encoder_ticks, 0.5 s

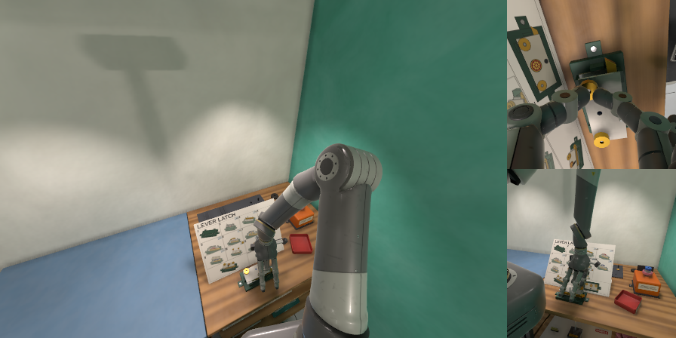R joints 28 35 35 133 -57 30 -139, 442 27 81, 0 0 -100, -100 -1 0, 2, tips 0 -14 172, 30 110 168, 0 12 175, -30 111 168. Torso joints 818. Base. Camera 25 143 906, 82 -13 -56, -15 -99 0
2361,2449,2441,3556,1394,2385,461,2,0,-14,172,30,110,168,0,12,175,-30,111,168,818,0,0,2048

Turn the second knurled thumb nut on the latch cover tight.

2258,2423,2325,3552,1548,2334,882,0,0,0,166,30,98,174,0,-15,161,-30,99,175,817,0,0,2048
